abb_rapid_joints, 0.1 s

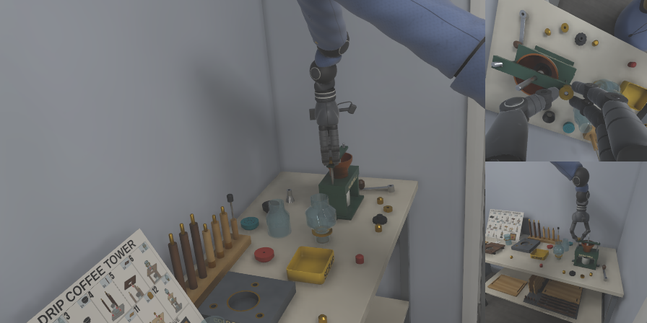R joints 130 23 111 105 44 26 50, 421 -848 986, -1 1 -100, 4 100 1, 19, tips 0 -24 177, 15 19 178, -15 17 179. Torso joints 684. Base. Camera 506 687 1620, 11 -92 -37, -99 -6 -13
MoveAbsJ [129.6,23.1,111.0,105.5,44.0,25.6,50.2], vmax, fine, tool0;
g_MoveTo 19.0;
Set_thumb [0.0,-23.9,176.9];
Set_index [15.2,18.8,178.3];
Set_middle [-15.2,16.5,178.6];
Set_torso [684.3];
Set_base [0.0,0.0,0.0];

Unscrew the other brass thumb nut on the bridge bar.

MoveAbsJ [128.3,22.6,110.2,105.2,45.8,25.2,43.1], vmax, fine, tool0;
g_MoveTo 3.4;
Set_thumb [0.0,-18.8,175.4];
Set_index [15.2,14.4,177.4];
Set_middle [-15.2,14.1,177.7];
